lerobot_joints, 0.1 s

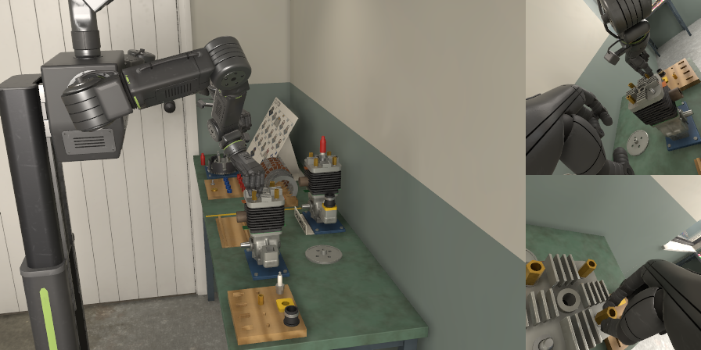R joints 107 -4 -132 102 82 -81 159, 452 -28 229, 3 -3 -100, 58 -81 4, 1, tips 9 29 104, 15 48 106, 6 38 52, -8 36 47, -18 35 43. L joints 78 80 -92 114 129 -38 -61, 448 228 313, 12 -29 -95, -35 88 -31, 18, tips 14 -18 90, 14 -60 91, 5 -36 62, -8 -34 55, -18 -32 50. Torso joints 855. Base. Camera 230 -1392 776, 17 93 -34, 98 -18 -2
{"right_j1.pos": 106.8, "right_j2.pos": -4.3, "right_j3.pos": -132.2, "right_j4.pos": 102.1, "right_j5.pos": 82.3, "right_j6.pos": -80.7, "right_j7.pos": 158.9, "right_grip.pos": 1, "right_thumb_x.pos": 8.7, "right_thumb_y.pos": 29.0, "right_thumb_z.pos": 103.8, "right_index_x.pos": 15.3, "right_index_y.pos": 47.6, "right_index_z.pos": 105.5, "right_middle_x.pos": 5.5, "right_middle_y.pos": 37.9, "right_middle_z.pos": 52.5, "right_ring_x.pos": -8.2, "right_ring_y.pos": 35.6, "right_ring_z.pos": 46.8, "right_little_x.pos": -18.3, "right_little_y.pos": 34.8, "right_little_z.pos": 43.1, "left_j1.pos": 77.7, "left_j2.pos": 79.7, "left_j3.pos": -91.8, "left_j4.pos": 114.0, "left_j5.pos": 128.7, "left_j6.pos": -37.7, "left_j7.pos": -60.6, "left_grip.pos": 22, "left_thumb_x.pos": 13.8, "left_thumb_y.pos": -17.9, "left_thumb_z.pos": 90.3, "left_index_x.pos": 14.0, "left_index_y.pos": -60.4, "left_index_z.pos": 91.5, "left_middle_x.pos": 5.2, "left_middle_y.pos": -36.5, "left_middle_z.pos": 62.1, "left_ring_x.pos": -8.4, "left_ring_y.pos": -34.1, "left_ring_z.pos": 55.3, "left_little_x.pos": -18.2, "left_little_y.pos": -32.5, "left_little_z.pos": 49.8, "t1.pos": 855.0, "forward.pos": 0.0, "left.pos": 0.0, "turn_left.pos": 0.0}

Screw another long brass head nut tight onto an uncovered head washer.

{"right_j1.pos": 107.3, "right_j2.pos": -3.2, "right_j3.pos": -132.3, "right_j4.pos": 104.7, "right_j5.pos": 78.3, "right_j6.pos": -79.5, "right_j7.pos": 156.3, "right_grip.pos": 0, "right_thumb_x.pos": 10.8, "right_thumb_y.pos": 31.6, "right_thumb_z.pos": 103.2, "right_index_x.pos": 15.3, "right_index_y.pos": 45.1, "right_index_z.pos": 104.6, "right_middle_x.pos": 5.5, "right_middle_y.pos": 37.9, "right_middle_z.pos": 52.4, "right_ring_x.pos": -8.3, "right_ring_y.pos": 34.8, "right_ring_z.pos": 47.2, "right_little_x.pos": -18.0, "right_little_y.pos": 34.8, "right_little_z.pos": 43.3, "left_j1.pos": 77.7, "left_j2.pos": 79.6, "left_j3.pos": -91.8, "left_j4.pos": 113.9, "left_j5.pos": 128.8, "left_j6.pos": -37.7, "left_j7.pos": -60.7, "left_grip.pos": 23, "left_thumb_x.pos": 13.8, "left_thumb_y.pos": -17.8, "left_thumb_z.pos": 90.3, "left_index_x.pos": 14.1, "left_index_y.pos": -60.1, "left_index_z.pos": 91.4, "left_middle_x.pos": 5.2, "left_middle_y.pos": -36.5, "left_middle_z.pos": 61.7, "left_ring_x.pos": -8.4, "left_ring_y.pos": -34.2, "left_ring_z.pos": 55.3, "left_little_x.pos": -17.4, "left_little_y.pos": -32.7, "left_little_z.pos": 50.1, "t1.pos": 855.3, "forward.pos": 0.0, "left.pos": 0.0, "turn_left.pos": 0.0}
